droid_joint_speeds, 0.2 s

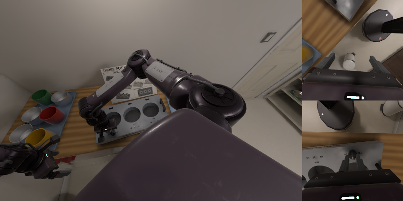R joints 81 18 -110 91 -67 -9 16, 430 -45 114, 0 0 -100, 54 84 0, 22. L joints 110 42 -127 112 -62 5 -113, 436 194 214, 0 -1 -100, -100 -1 0, 110. Torso joints 921. Base. Head -49 55. Camera 104 -53 761, 37 -43 -82, -76 -65 0

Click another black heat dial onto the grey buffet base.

[0.16, 0.34, 0.10, 0.30, -0.14, 0.06, 0.31, 0.80, -0.01, -0.01, 0.00, 0.00, 0.00, -0.01, 0.00, 0.00, 0.003, 0.000, 0.000, 0.00, 0.00, 0.00]
